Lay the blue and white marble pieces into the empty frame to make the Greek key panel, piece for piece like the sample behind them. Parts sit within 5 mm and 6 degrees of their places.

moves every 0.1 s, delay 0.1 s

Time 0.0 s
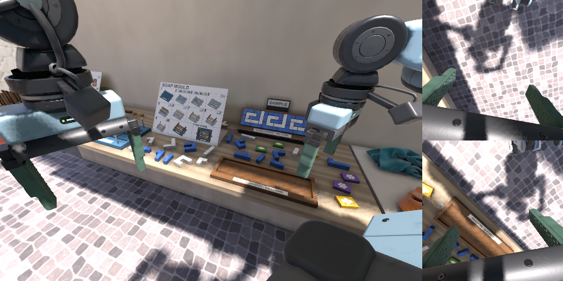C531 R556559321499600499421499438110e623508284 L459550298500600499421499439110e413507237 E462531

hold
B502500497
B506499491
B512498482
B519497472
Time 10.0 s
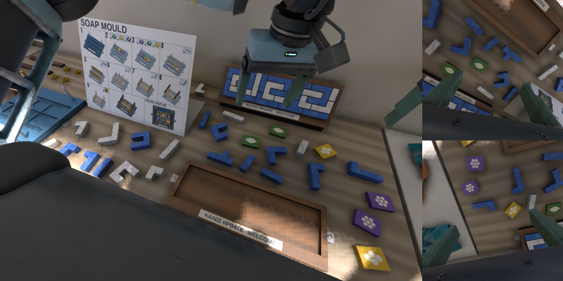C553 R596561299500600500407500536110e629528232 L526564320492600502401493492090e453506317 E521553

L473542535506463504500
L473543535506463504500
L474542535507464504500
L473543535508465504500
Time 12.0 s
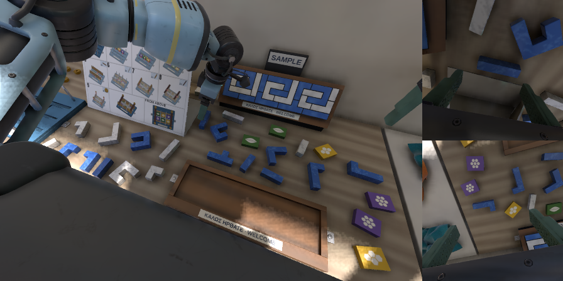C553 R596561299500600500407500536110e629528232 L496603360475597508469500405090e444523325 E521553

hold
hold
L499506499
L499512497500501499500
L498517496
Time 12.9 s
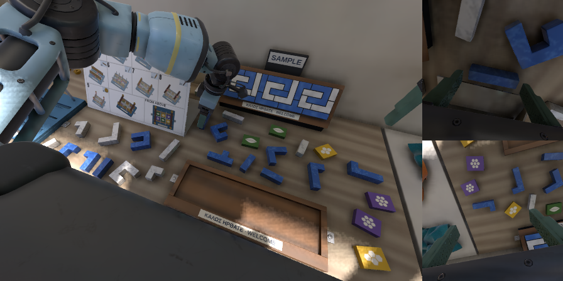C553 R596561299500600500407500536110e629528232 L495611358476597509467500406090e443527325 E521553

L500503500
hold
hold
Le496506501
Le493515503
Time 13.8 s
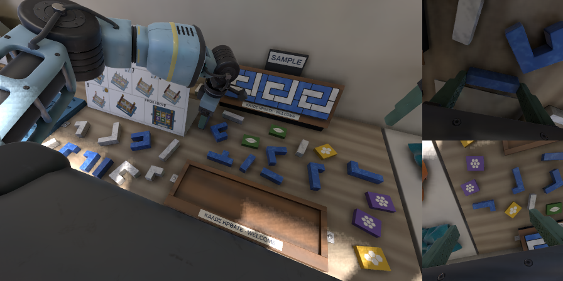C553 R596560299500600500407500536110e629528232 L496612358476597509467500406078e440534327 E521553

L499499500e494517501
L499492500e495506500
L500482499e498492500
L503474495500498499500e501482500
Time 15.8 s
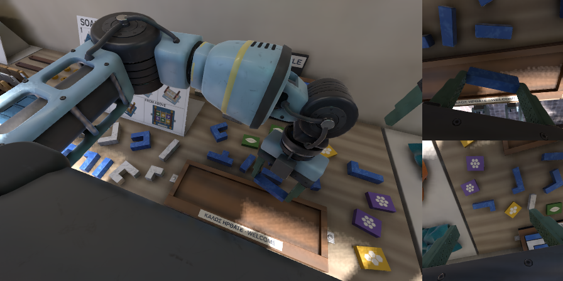C553 R596560299500600500407500536110e629528232 L537598285487598483576499435078e471536319 E521553

L528505452498481502500
L524510460498486501500
L518514470498490501500
L509515484499494500500
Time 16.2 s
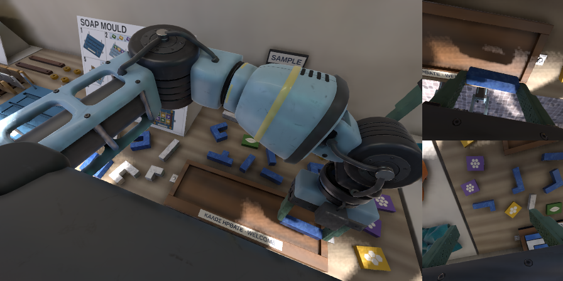C553 R596560299500600500407500536110e629528232 L548601265490597478591500458078e485538312 E521553

L503512496500497500500
L500506500
hold
L500500500
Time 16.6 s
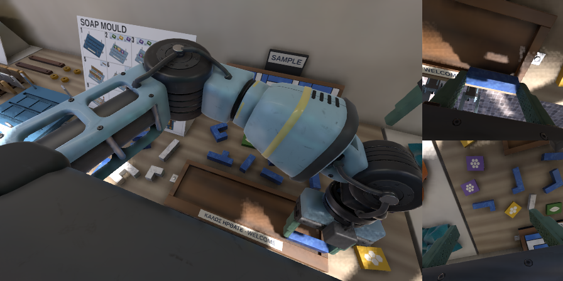C553 R596560299500600500407500536110e629528232 L551606261491597476593500464078e488541309 E521553

hold
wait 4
L499500500
L498502499
L498504499
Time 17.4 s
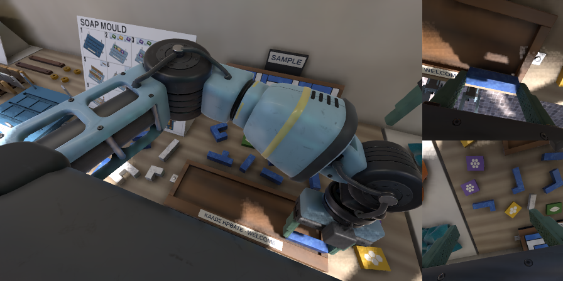C553 R596560299500600500407500536110e629528232 L551606261491597476593500464078e488541310 E521553

L499505499
L500505500
L500506500
L500506500
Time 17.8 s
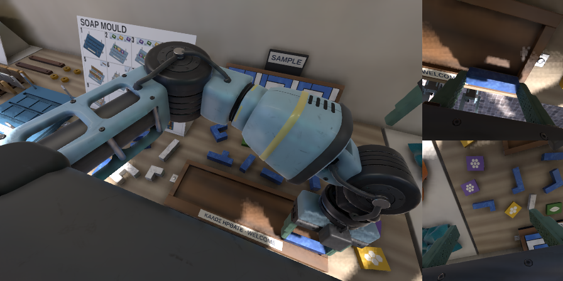C553 R596560299500600500407500536110e629528232 L550608260491597476593500464078e488542310 E521553

L500506500
L500505500
hold
hold
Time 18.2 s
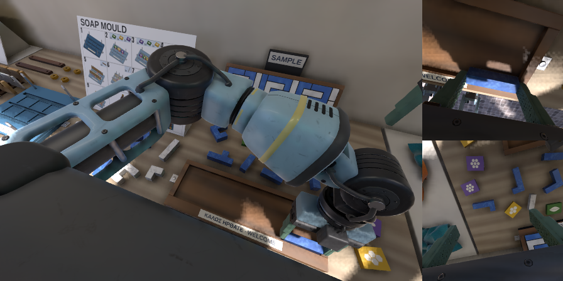C553 R596560299500600500407500536110e629528232 L550610261490597476593500464078e488543309 E521553

L500500500500500500500
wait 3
L500500500500500500510
L500500500500500500507
hold
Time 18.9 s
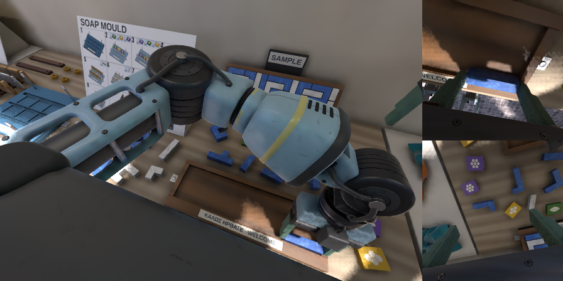C553 R596560299500600500407500536110e629528232 L550610260490597476593501464080e488543309 E521553

hold
R500499500500500500460 L500499500
R500494500500500500460e499493500 L500494500500500499500
R500487500500500500460e497485498 L498488501e498496502
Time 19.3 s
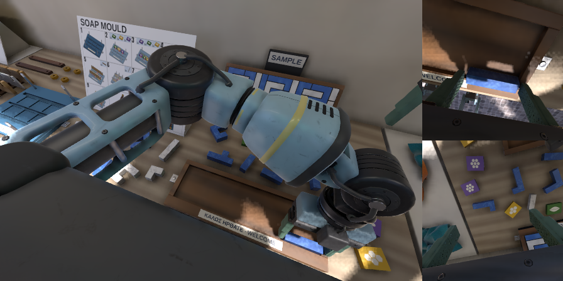C553 R596560299500600500407500536110e629528232 L550610260490597476593501464085e488543309 E521553

R500485500500500500460e497484498 L488485505500501499500e488491509
R500488499499500500460e497487499 L476486511501502499460
R499492500500500500468e499493498 L463488518502504498460
R499498500 L453494522503505498460
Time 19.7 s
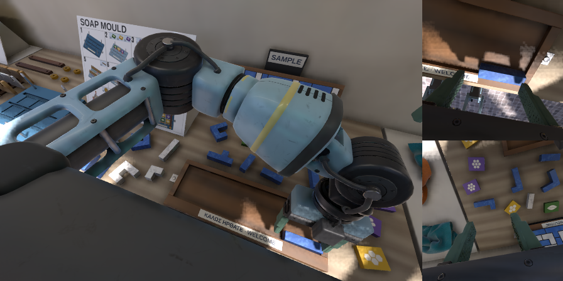C553 R596555299500600500407500536048e628522232 L545604263492597477593499462080e483539313 E521553

L448498525504505498465
L447498526504506497500
L447499525504507497500
L447500525505507498500
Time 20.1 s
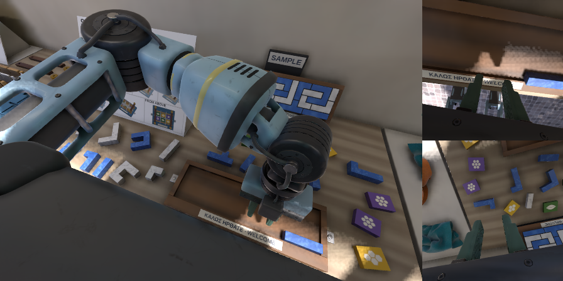C553 R596555299500600500407500536031e628522232 L524603274494598483589497455030e461535323 E521553

L448500526505508498500
L448500526505508498500
L447500525505507498500e437494497
L446500525505507498500
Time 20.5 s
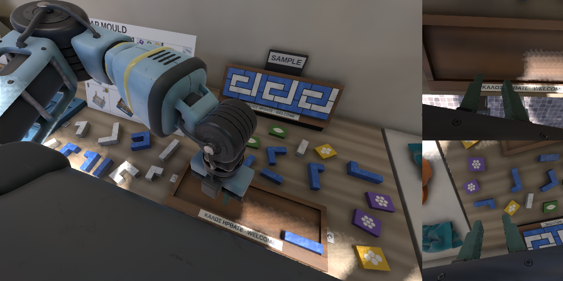C553 R596555299500600500407500536031e628522232 L501602285497600490584497445030e436534327 E521553

L447500525504507498500
L449500525504506499500
L453500523504504500500
L460500519503503500500e450502475
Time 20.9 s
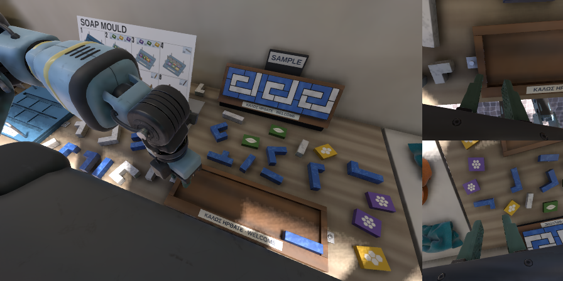C553 R596554299500600500407500536031e628521232 L479602296500600497577498437030e406534320 E521553

L472500513e465502480
L483500508501501500500e478502486
L492500504
hold
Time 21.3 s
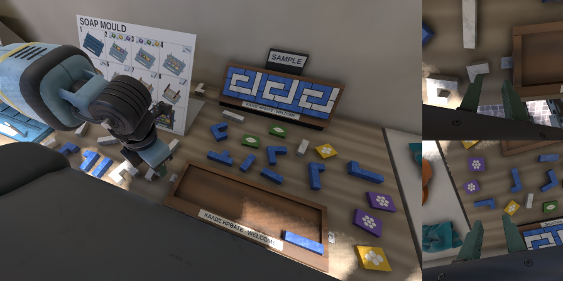C553 R596554299500600500407500536031e628521232 L466602302501600500575499434030e389535312 E521553

L500501500
hold
R500499500
hold
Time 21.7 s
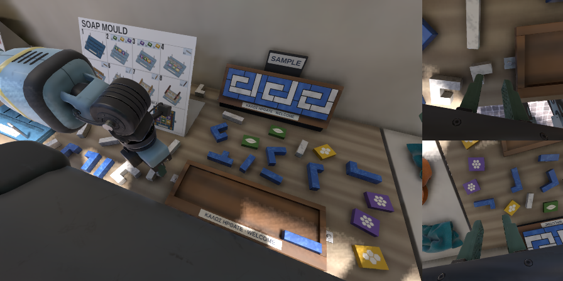C553 R596556300500600500407500536031e628522232 L465603303501600500575500434030e388536311 E521553

B500501500
B502505500
B504511500
B506516500
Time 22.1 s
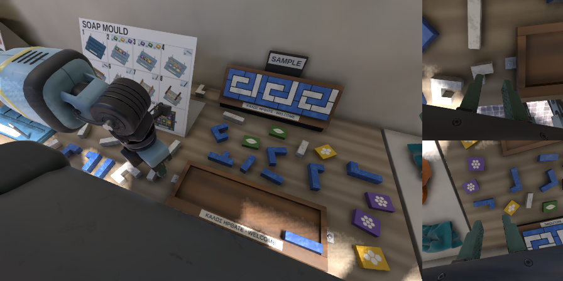C553 R596555300500600500407500536031e628522232 L465603303501600500575500434030e388536312 E521553

B508521500
B510526500
B512530500
B513533500
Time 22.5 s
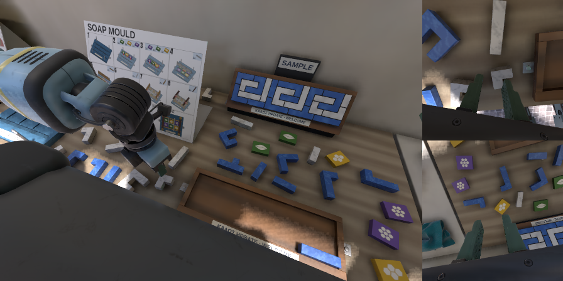C553 R596555300500600500407500536031e629522231 L465603303501600500575500434030e390536311 E521553

B513535500
B513536500
B514536500
B514535499
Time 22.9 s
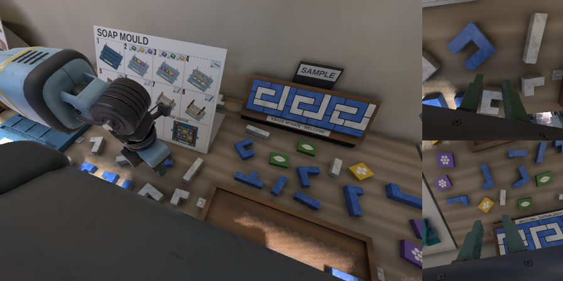C553 R596555300500600500407500536031e629522231 L465603303501600500575500434030e390536310 E521553

B513534499
B512532500
B511530500
B510525500
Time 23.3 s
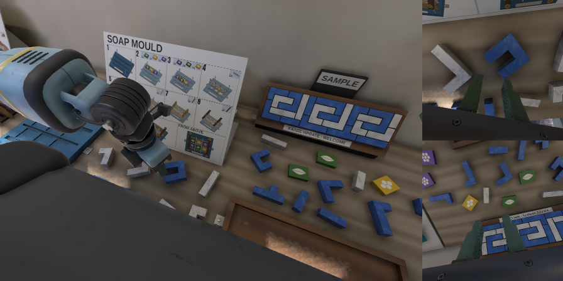C553 R596555300500600500407500536031e629522231 L465603303501600500575499434030e390536310 E521553

B508521500
B506516500
B504511500
hold
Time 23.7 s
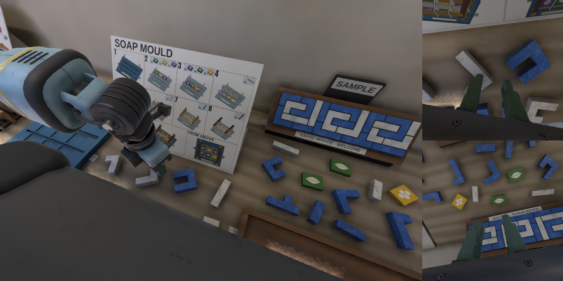C553 R596555300500600500407500536031e628522231 L465603303501600500575499434030e389536311 E521553

hold
hold
hold
hold
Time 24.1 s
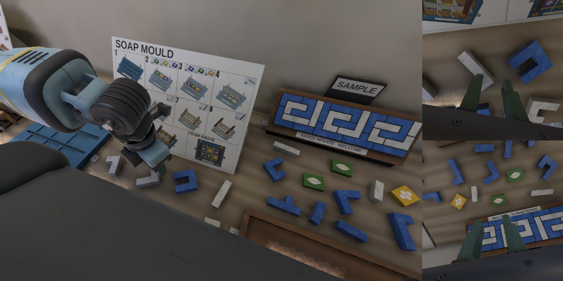C553 R596555300500600500407500536031e627522232 L465603303501600500575500434030e388536312 E521553

R496493503500502500500
R492486507500504501500e493487506
R481482518501508501500e485479515
R470483529502513502500e478480526
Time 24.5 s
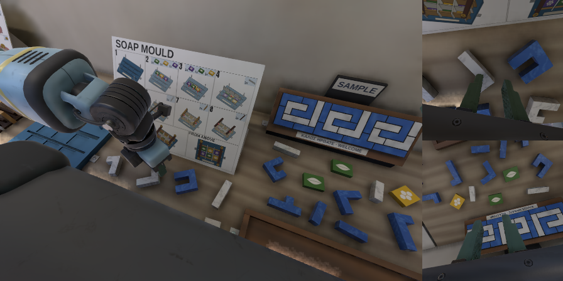C553 R594552302499600500409499541031e626519233 L465603303501600500575500434030e388536312 E521553

R460487537502517502500
R458493540502520503500
R458502539502521504500
R461508536503522504500
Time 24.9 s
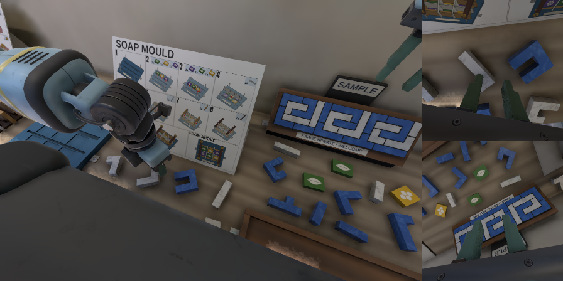C553 R577547318496600503423495563031e615513247 L465603303501600500575500434030e389536311 E521553

R462516536503524504500e472500527
R463523536502525505500
R463531535502527506500
R465537534502528507500
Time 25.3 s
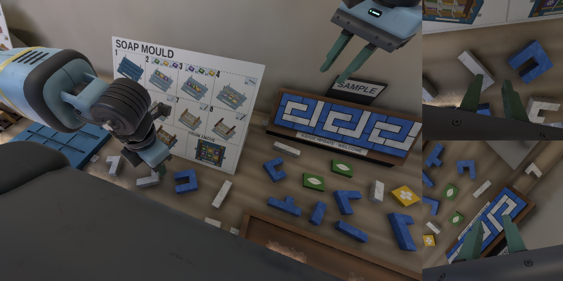C553 R563553331492599508446489584031e603514260 L465603303501600500575500434030e389536312 E521553

R467542533501528507500
R469544531501528507500
R470547529501527507500
R471547528500525507500
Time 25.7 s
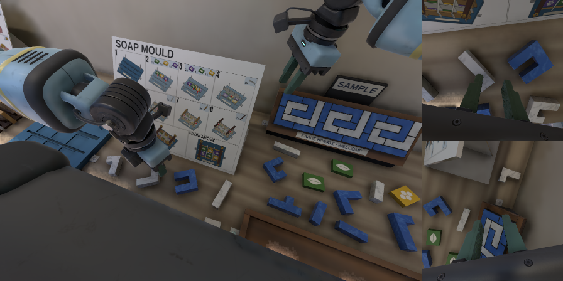C553 R546573347486598514492485598031e592523270 L465603303501600500575500434030e389536311 E521553

R472549527500523508500
R475550525500521507500
R481547519500517505500
R486542514500513504500
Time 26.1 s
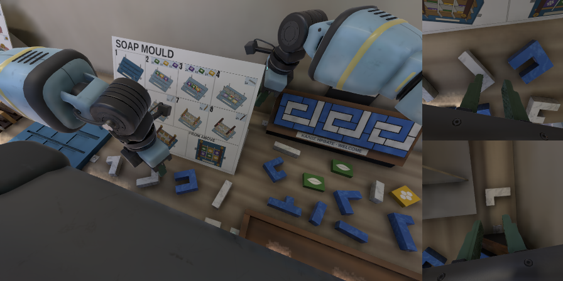C553 R535593358482597518526487596031e580536277 L465603303501600500575500434030e389536311 E521553

R493532508500508503500
R498521504500504501500e494509501
R500509501500502500500
hold
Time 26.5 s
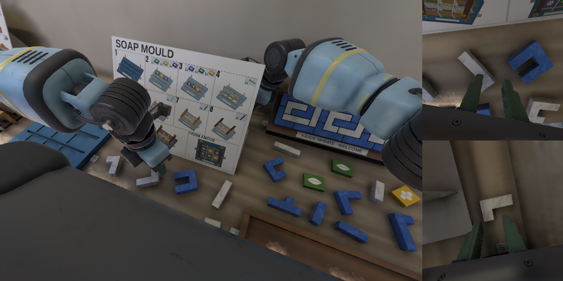C553 R532605361481596520536488592031e573544279 L465603303501600500575500434030e388536311 E521553

hold
hold
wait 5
R499505499
R498511498
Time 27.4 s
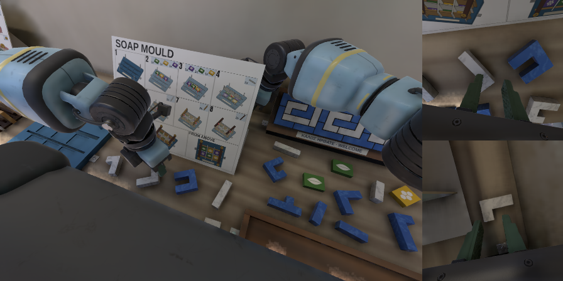C553 R532605361481596520537488592031e573544279 L465603303501600500575500434030e388536311 E521553

R497515498501500501500
R498516499
R499515499
R499511500
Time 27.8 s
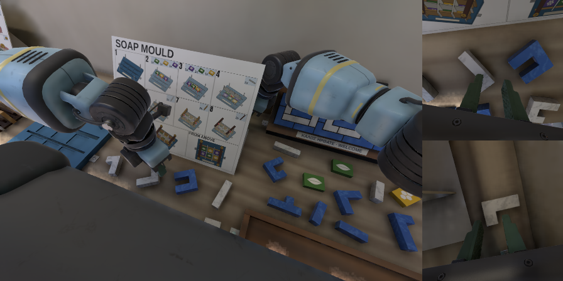C553 R531612360480596521537488592031e574547279 L465603303501600500575500434030e388536311 E521553

R500506500
R501502500500500500479
hold
R500500500
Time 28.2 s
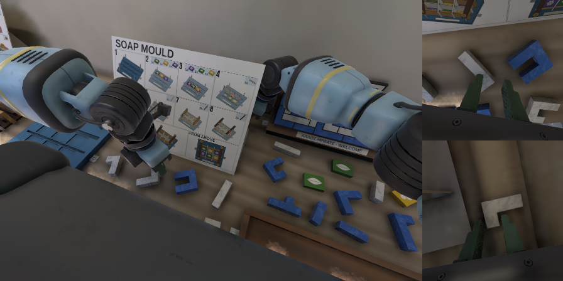C553 R531614360480596521537488592021e574549279 L465603303501600500575500434030e388536311 E521553

hold
R500500500
R500493500
R500482500
R501465498500497499500
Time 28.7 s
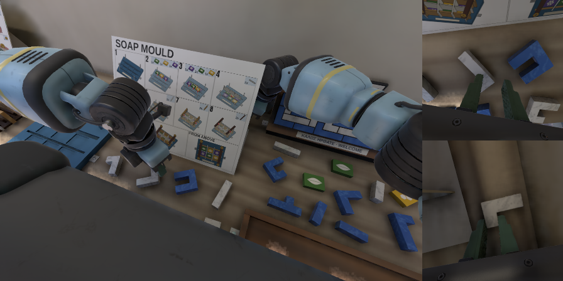C553 R530613360480596521537488592019e574548279 L465603303501600500575500434030e388536311 E521553

R502453494499494499500e507472498
R505450488499492499500e514469495
R510455481500491498500e524472491
R516464472500489498500e534476486
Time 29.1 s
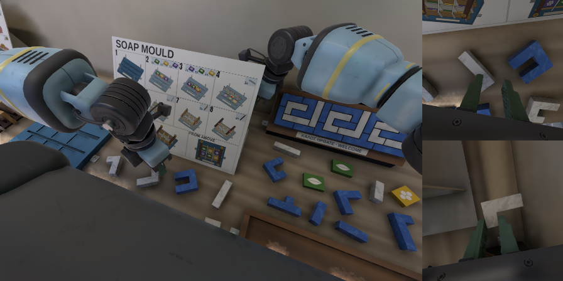C553 R532595357480596519529488595019e578538278 L465603303501600500575500434030e389536312 E521553

R520472464499488499500
R524481456498487499500
R527488450498485498500
R528492447499483498500
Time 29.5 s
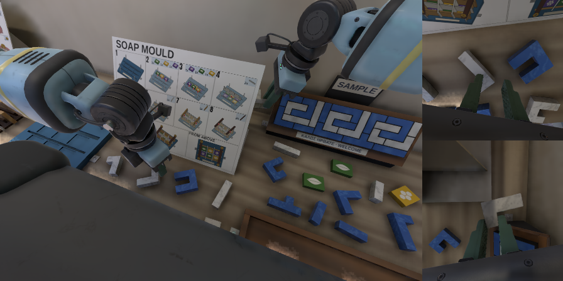C553 R540583343480597515512488598019e595530270 L465604303501600500575499434030e389536312 E521553

R528494447499482498500e542494466
R529496447498482498500
R529496446498481499500
R529497446498480499500
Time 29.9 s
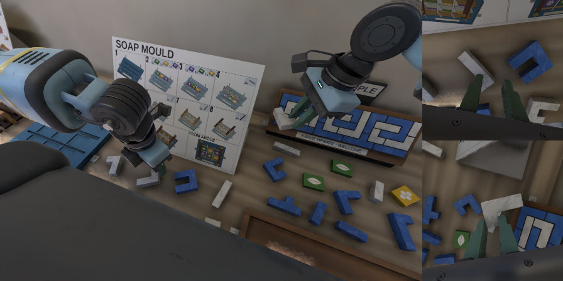C553 R552580320480598509486488598019e613527255 L465604303501600500575499434030e388536312 E521553

R530499446498480499500
R529500446498480500500e528504457
R529501446498480500500e525505455
R529502446498480501500e522507453
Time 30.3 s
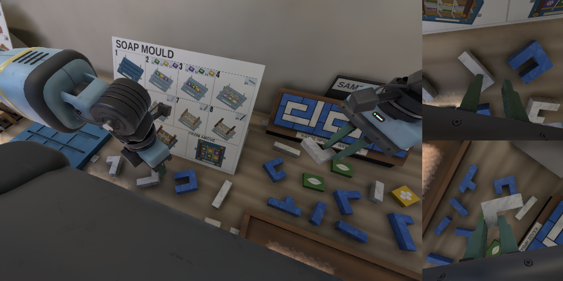C553 R565579296480598501458490590019e627529237 L465603303501600500575499434030e388536311 E521553

R529503447498481501500
R529505446498481501500
R529505446498481501500
R529506446498482502500
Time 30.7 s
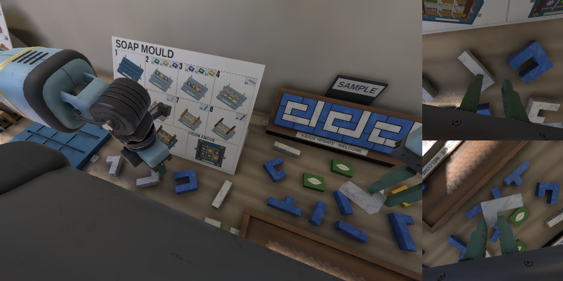C553 R577580273479598493434491575019e635533215 L465603303501600500575499434030e388536311 E521553

R529508446498483502500
R529510447499484502500
R528513449499485502500
R525521454498487502500
